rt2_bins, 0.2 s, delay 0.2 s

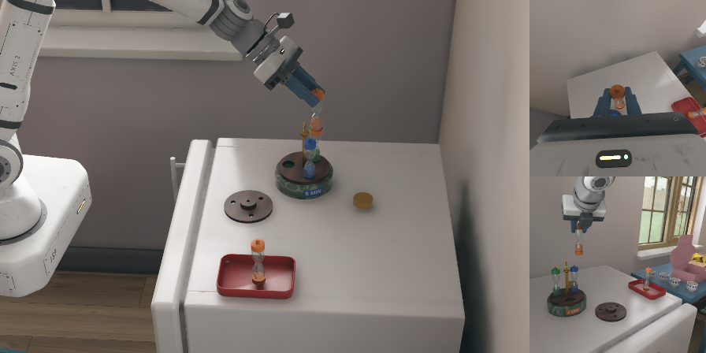R 648 230 254, 77 -14 -63, -17 -98 0, 24. Camera 842 -1229 1174, -16 78 -60, 98 19 -2

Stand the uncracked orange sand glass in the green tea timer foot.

0 111 141 103 128 127 136 203
